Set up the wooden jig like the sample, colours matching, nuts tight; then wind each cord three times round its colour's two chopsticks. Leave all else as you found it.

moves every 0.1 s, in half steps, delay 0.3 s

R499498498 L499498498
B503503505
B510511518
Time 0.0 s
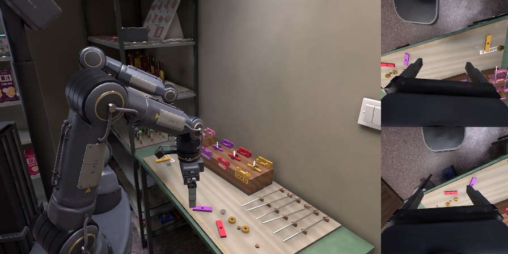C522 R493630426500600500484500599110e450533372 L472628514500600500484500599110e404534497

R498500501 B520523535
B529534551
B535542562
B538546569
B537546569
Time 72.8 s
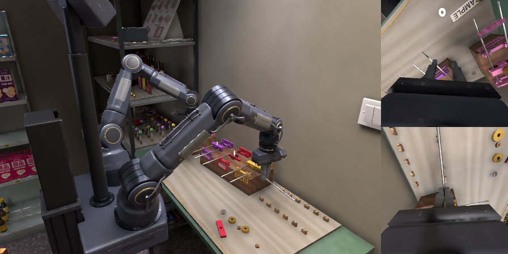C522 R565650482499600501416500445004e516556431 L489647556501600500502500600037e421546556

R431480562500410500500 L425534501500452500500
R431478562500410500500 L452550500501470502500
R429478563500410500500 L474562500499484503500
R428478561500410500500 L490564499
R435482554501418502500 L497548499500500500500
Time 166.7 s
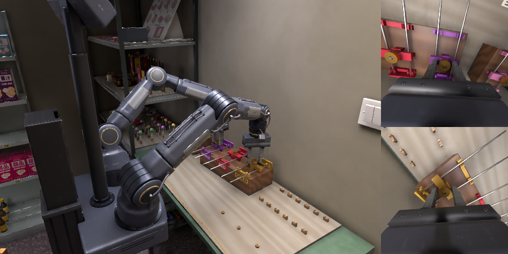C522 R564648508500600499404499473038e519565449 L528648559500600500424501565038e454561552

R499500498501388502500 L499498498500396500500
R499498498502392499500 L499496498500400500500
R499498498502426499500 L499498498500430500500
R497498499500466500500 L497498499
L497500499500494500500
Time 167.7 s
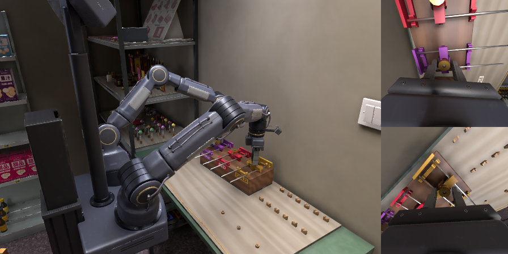C522 R564648508500600500493500400038e523568445 L527648559500600500409500457038e456558546

hold
R499498498500502500500 L497498499500504500500
R499498498500536500500 L497500499500534500500
R499498498499580498500 L497500499500574500500e495514522
R499498498499608498500 L497500499500600500500
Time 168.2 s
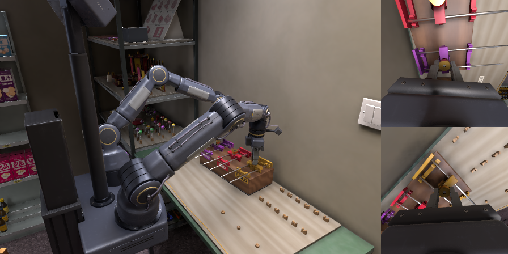C522 R564648508499600500493500400026e523568445 L528648559500600500409500458028e456558546

R499498498500614500500 L497500499500606500500
R499498498500614500500 L497500499500606500500
R498498497499614498500 L497500499500608500500
R498498497499614498500 L497500499500608500500
R498498497500614500500 L497500499500606500500e496520527
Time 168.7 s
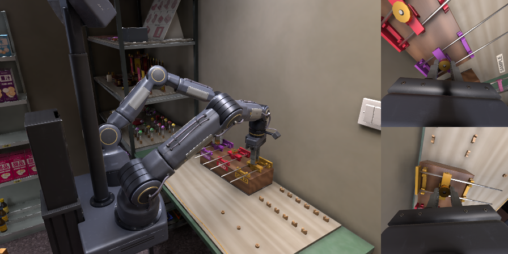C522 R564648508499600500426500433026e519566448 L528648559500600500404500528028e455561551

R496498498498616501500 L497500499500606500500
R496498498497614499500 L497500499499606498500
R496498498500614500500 L497500499499606498500
R496498498500616500500 L499500498499608498500
R496498498498614501500 L499500498499606498500
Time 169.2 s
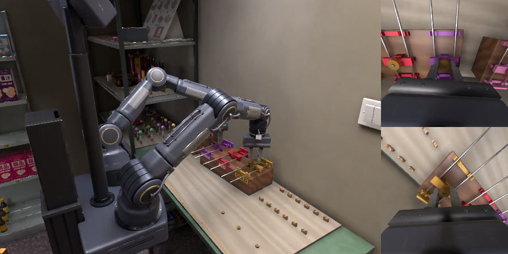C522 R564648508500600500404499527026e515563452 L528648559500600499466501594028e453564557

R496498498498612501500 L498500497499606498500
R496498498498616501500 L498500497499610498500e498524523
R494498499498614501500 L496500498500606500500
R494498499498616501500 L496500498500608500500
R494498499498614501500 L496500498500606500500
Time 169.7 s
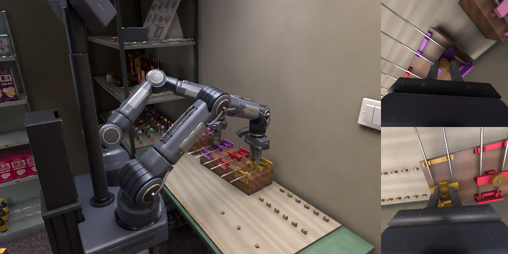C522 R564648508500600501472499596026e511561457 L528648559500600500557500582028e452568561

R494498499498616501500 L498500497500608500500
R494498499498616501500 L496500498498610501500e502526518
R496498501498614501500 L496500498498606501500
R496498501500614500500 L496500498500606500500
R496498501500616500500 L496500498500608500500
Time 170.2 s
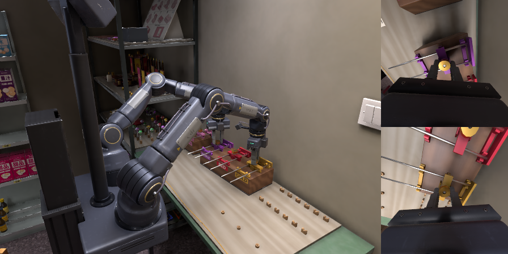C522 R564648508501600500568499573026e506560462 L528648559500600500600500501028e451572565

R496498501500616500500 L496500498498608501500
R496498501500614500500 L496500498500608500500e502524513
R497498499500612500500 L496500498500606500500
R497498499500578500500 L497500499500574500500
R497498499500534500500
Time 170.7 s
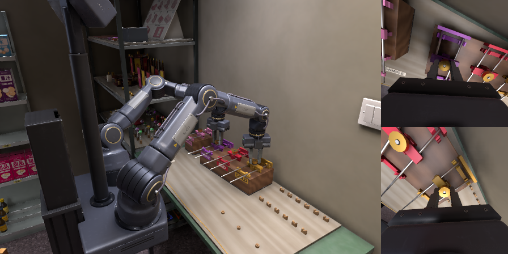C522 R564648508500600499596499472026e502561468 L528648559500600500552500415028e451576568

L497500499500506500500
hold
R497498499500500500511 L497500499500500500510
hold
hold
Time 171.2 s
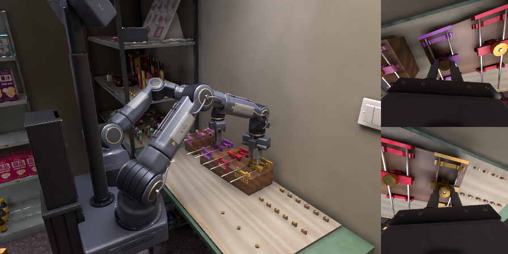C522 R564648508500600499580499441026e500562470 L528648559500600500521500402028e450578569

hold
hold
hold
R501498497500498500500 L499498496500496500500
R499498498500464500500 L498498497500466500500
R499500498501420502500 L499498498500426500500
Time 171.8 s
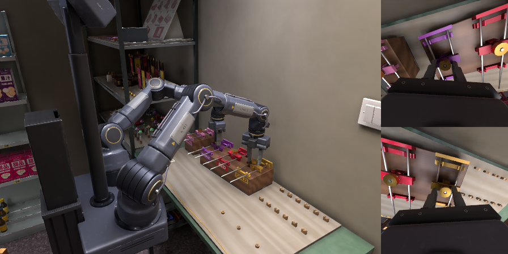C522 R564648508500600499581499441037e500562471 L527649560500600500522500402038e450578569

R499500498501394502500 L499496498500400500500
R501498497500388500500 L501498497500394500500e505490490
R499498498500386500500 L499498498500392500500
R498498497500386500500 L499498498500394500500
R498498497500388500500 L499496498502394499500
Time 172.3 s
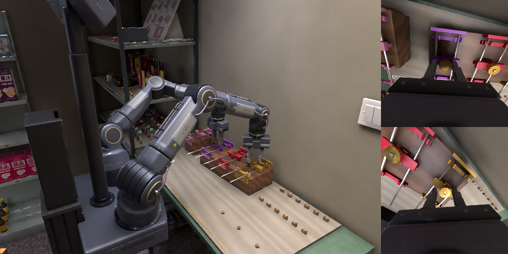C522 R564648508500600499599500513037e503561467 L528649559500600500581500441038e451575567

R499498498500386500500 L499498498502392499500e502488489
R499498498499386503500 L498498497500392500500
R499498498499384503500 L497500499499392498500
R499500498500388500500 L499498498499394498500
R499498498500386500500 L499498498500394500500
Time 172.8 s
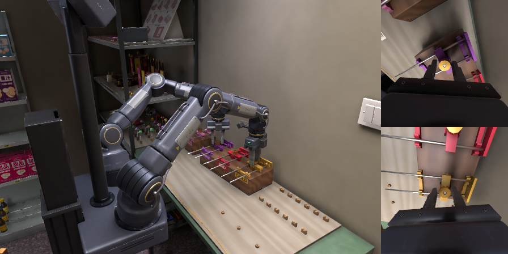C522 R564648508500600499551501586037e508561461 L528649559500600500598500522038e451571564

R497498499500386500500 L499498498500392500500
R499498498498386501500 L499498498500392500500e507490486
R497500499498386501500 L497498499500392500500
R499500498501386502500 L497498499500394500500
R498498497501386502500 L499498498500394500500
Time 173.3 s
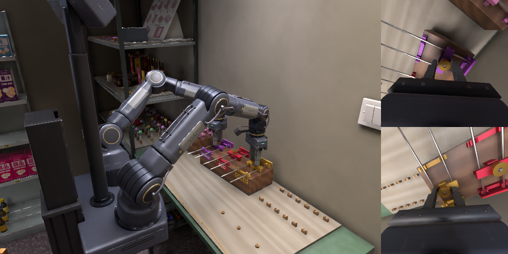C522 R564648508501600499455501589037e512562456 L528649559500600500540500592038e452567560

R498498497500386500500 L499498498500392500500
R497498499500386500500 L499498498502392499500
R499500498500386500500 L497498499502394499500e506492484
R499498498500388500500 L497498499500394500500
R499498498498384501500 L497500499499392498500
